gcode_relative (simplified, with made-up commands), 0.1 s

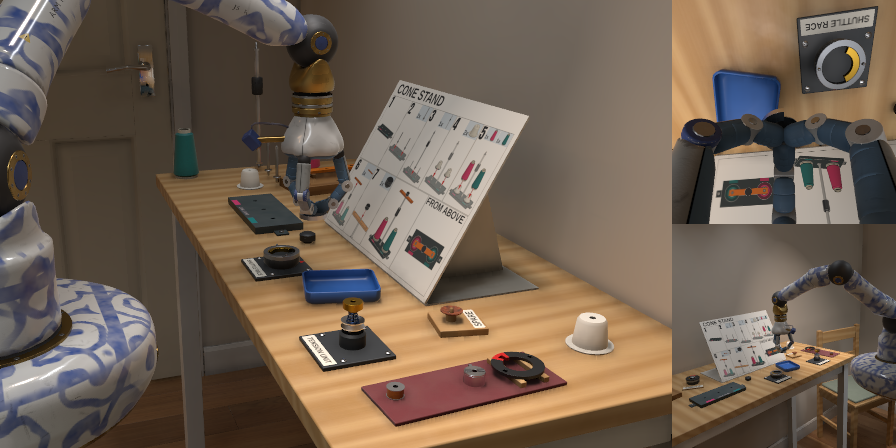R 514 231 109, 0 -1 -100, 66 75 -1, 0, tips 0 -8 132, 7 4 132, -7 4 132. Base. Camera 81 -797 445, 40 87 -30, 91 -41 1

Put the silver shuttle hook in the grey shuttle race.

G91 G1 X-5.4 Y18.3 Z-9.6 A-0.2 B0.0 C-2.0 S0.0
